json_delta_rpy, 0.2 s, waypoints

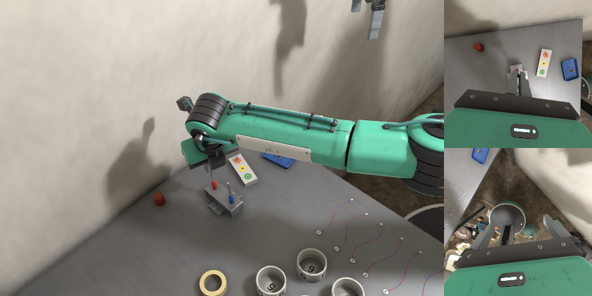R 435 -249 299, 0 0 -100, 0 -100 0, 110. L 826 -26 122, 11 -28 -95, -94 -34 0, 5. Camera 765 568 818, 3 -68 -73, -99 7 -11

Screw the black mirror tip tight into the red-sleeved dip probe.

{"right": {"position": {"x": 0.0, "y": 0.3, "z": 0.1}}, "left": {"position": {"x": 0.0, "y": -0.4, "z": -0.2}, "rotation": {"roll": 0.0, "pitch": 0.1, "yaw": -0.1}, "grip": 0.18}}
